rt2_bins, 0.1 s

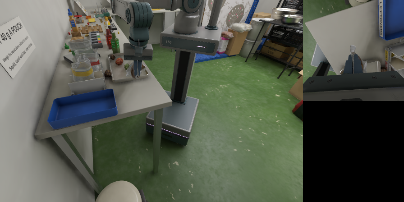R 558 -84 928, -5 -14 -99, 55 -83 9, 2. Base. Camera 1029 191 1236, -69 -30 -66, -40 92 0

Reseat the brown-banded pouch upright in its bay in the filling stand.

0 128 128 128 128 128 128 246 128 128 128
